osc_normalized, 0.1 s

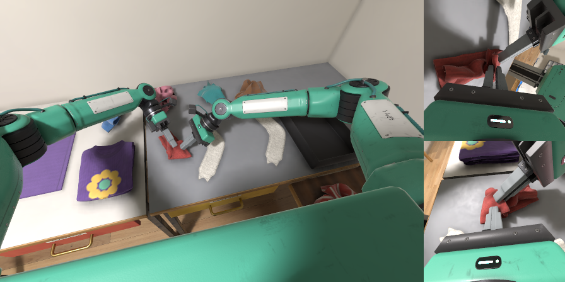R 532 6 837, -13 76 -64, 99 17 0, 0. L 547 44 840, -72 -36 -60, -54 -26 80, 7. Base. Head -12 54. Camera 128 -16 1411, 57 -12 -81, -21 -98 0

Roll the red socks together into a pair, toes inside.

[0.001, 0.001, -0.003, 0.000, 0.000, 0.000, 0.98, 0.000, 0.000, 0.000, 0.000, 0.000, 0.000, 0.89, 0.000, 0.000, 0.000, 0.000, 0.000]
